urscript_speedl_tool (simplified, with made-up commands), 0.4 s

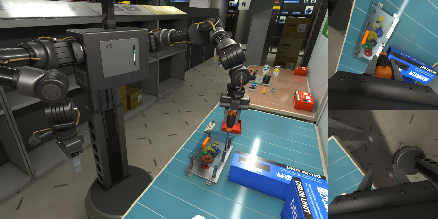R -304 480 522, 0 100 0, -70 0 71, 55. L 296 427 745, 0 100 1, 97 0 -26, 33. Base. Camera 661, 1 45 89, 100 -2 0

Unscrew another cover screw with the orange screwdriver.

right: speedl(in_tool([0.000, 0.000, 0.000, 0.00, 0.00, 0.00]), a=5)
right: rq_move(128)
left: speedl(in_tool([-0.002, 0.000, 0.015, -0.01, 0.00, 0.89]), a=5)
left: rq_move(252)
set_base([0.000, 0.000, 0.000])
